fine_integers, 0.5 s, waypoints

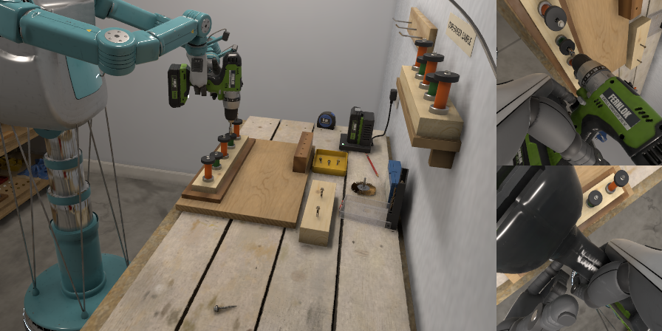R 486 43 243, -6 72 -69, 0 -69 -72, 0, tips 21 57 110, 21 45 88, 5 37 79. L 526 29 277, 15 -95 26, -4 25 97, 70, tips 15 12 123, 15 -102 125, 6 -43 74. Base. Camera 754 -1323 648, -7 90 -44, 99 10 3
48567,4324,24297,-23348,-376,722,0,2091,5724,11017,2103,4463,8811,519,3723,7906,52558,2857,27681,13084,1007,1350,6988,1531,1241,12296,1486,-10152,12491,592,-4342,7413,0,0,0

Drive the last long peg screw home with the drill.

48447,4172,24583,-23382,-628,729,0,2949,8592,8455,1987,3525,7795,574,3488,6871,52472,2724,26318,13051,1091,1518,6786,1563,1214,12269,1614,-10266,12391,663,-4298,7428,-10,-8,-1
